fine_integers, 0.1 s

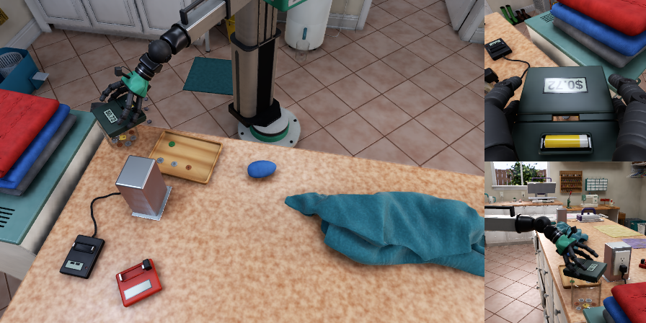R 265 -1026 172, -3 -83 -56, -100 4 0, 116, tips 18 -66 147, 18 66 146, -18 73 144, -18 -73 144. Camera 1113 -1176 949, -44 36 -82, 64 77 -1
26458,-102609,17183,15952,-16583,8529,11573,1842,-6594,14676,1842,6579,14647,-1842,7342,14414,-1842,-7340,14426

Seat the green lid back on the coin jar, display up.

23937,-103816,17283,15820,-16677,8459,11580,1842,-6561,14649,1842,6585,14624,-1842,2313,14805,-1842,-2389,14828
